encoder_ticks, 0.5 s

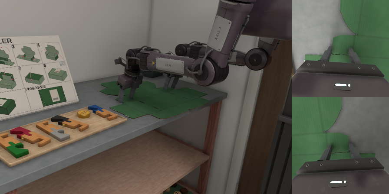R joints 9 -2 -4 81 -1 -75 7, 547 -172 16, 25 5 -97, -4 -100 -6, 56. L joints 10 -4 -6 79 1 -72 4, 557 144 17, 28 -8 -96, -3 -100 7, 55. Torso joints 833. Base. Camera -250 976 422, 60 -73 -32, -75 -66 8
2145,2021,2002,2971,2042,1195,2132,56,2157,2002,1980,2950,2056,1226,2096,55,833,0,0,2048

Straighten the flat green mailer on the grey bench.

2148,2012,2015,2964,2023,1203,2116,55,2148,1999,1982,2961,2063,1209,2103,55,832,0,0,2048
